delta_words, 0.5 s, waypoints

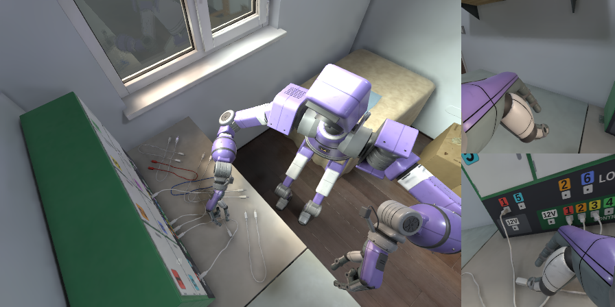R -104 954 269, 40 64 -66, -86 0 -52, 12, tips 15 28 124, 15 65 125, 7 43 74, -10 40 66. L 238 704 46, -60 79 -9, 9 19 98, 13, tips 15 -27 124, 15 -67 125, 6 -44 74, -10 -40 66. Base. Camera 1006, -6 84 54, 100 7 0

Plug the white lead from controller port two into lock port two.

R right 21 down 27 near 32 cw 3 open 1t500500500i500500500m500500500r500500500 L right 0 open 1t500501500i500500500m500500500r500500501 B500500500
